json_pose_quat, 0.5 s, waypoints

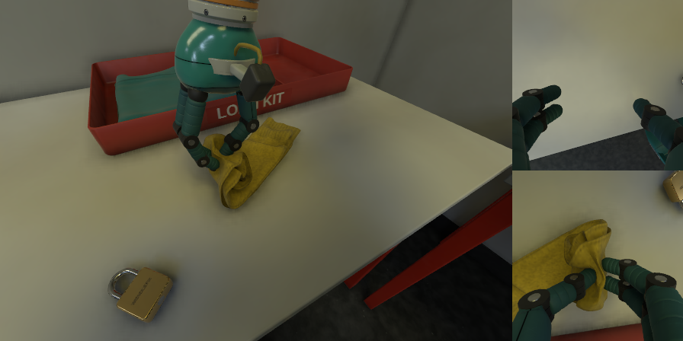R 367 -152 864, 2 17 -98, 13 98 17, 4, tips 0 -9 143, 12 12 146, -12 11 146. L 425 219 987, 15 -10 -98, -52 -85 1, 78, tips 0 48 146, 12 -47 147, -12 -47 147. Base. Head -40 45. Camera 170 -52 1046, 54 -46 -71, -64 -77 0
{"right": {"position": [0.367, -0.152, 0.864], "rotation": [0.006, 0.068, 0.994, 0.087], "gripper": 0.004, "thumb": [0.000, -0.009, 0.143], "index": [0.012, 0.012, 0.146], "middle": [-0.012, 0.011, 0.146]}, "left": {"position": [0.425, 0.219, 0.987], "rotation": [0.029, 0.958, -0.271, 0.085], "gripper": 0.078, "thumb": [0.000, 0.048, 0.146], "index": [0.012, -0.047, 0.147], "middle": [-0.012, -0.047, 0.147]}, "base": [0.000, 0.000, 0.000], "head": [-0.699, 0.786]}

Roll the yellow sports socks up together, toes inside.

{"right": {"position": [0.363, -0.180, 0.863], "rotation": [-0.002, 0.013, 0.973, 0.229], "gripper": 0.000, "thumb": [0.000, 0.001, 0.139], "index": [0.012, 0.001, 0.142], "middle": [-0.012, 0.000, 0.142]}, "base": [-0.001, -0.001, 0.000], "head": [-0.692, 0.785]}
